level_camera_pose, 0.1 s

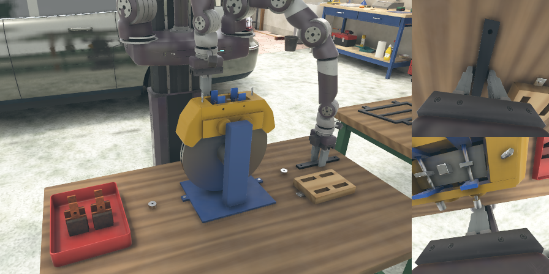R 4 353 982, 0 100 1, -93 0 -38, 0. L 455 663 1096, 0 100 -1, 37 -1 -93, 36. Base. Camera 1377, 1 46 89, 100 -1 0
R501588495500600501407500462000 L614666524500600499537499407036 B500500500

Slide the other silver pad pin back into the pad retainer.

R502588493501600499407500462000
